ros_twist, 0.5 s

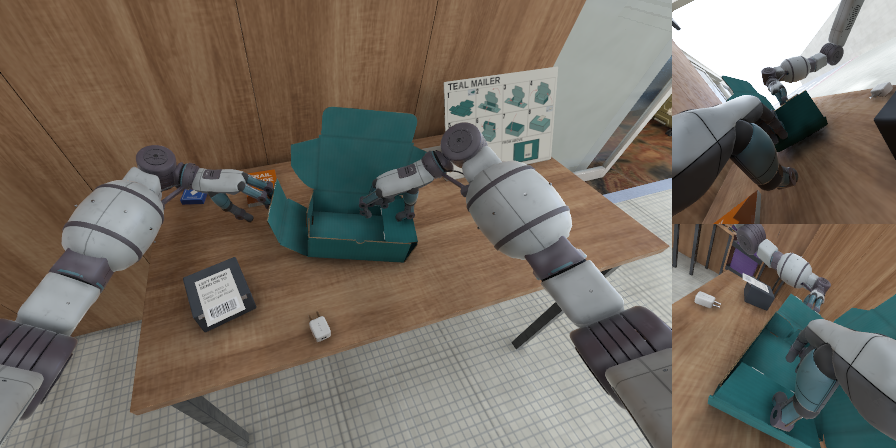R 735 -93 886, 1 19 -98, -6 98 19, 41, tips 22 15 138, 23 97 144, 9 54 93. L 745 231 883, 4 -54 -84, -4 84 -54, 58, tips 21 -19 153, 30 -97 155, 6 -97 154. Base. Head 2 48. Camera 189 5 1450, 67 3 -74, 4 -100 0

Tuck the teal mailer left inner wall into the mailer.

right_twist: {linear: {x: 0.000, y: 0.000, z: 0.000}, angular: {x: 0.00, y: 0.00, z: 0.00}}
right_gripper: {position: 0.048}
right_thumb: {thumb_x: 0.000, thumb_y: 0.000, thumb_z: 0.000}
right_index: {index_x: 0.000, index_y: 0.000, index_z: 0.000}
right_middle: {middle_x: 0.000, middle_y: 0.000, middle_z: 0.000}
left_twist: {linear: {x: -0.003, y: -0.112, z: 0.037}, angular: {x: -0.15, y: -0.01, z: 0.00}}
left_gripper: {position: 0.058}
left_thumb: {thumb_x: 0.000, thumb_y: 0.000, thumb_z: 0.000}
left_index: {index_x: 0.000, index_y: 0.000, index_z: 0.000}
left_middle: {middle_x: 0.000, middle_y: 0.000, middle_z: 0.000}
cmd_vel: {linear: {x: 0.000, y: 0.000}, angular: {z: 0.000}}
head: {pan: 0.00, tilt: 0.00}
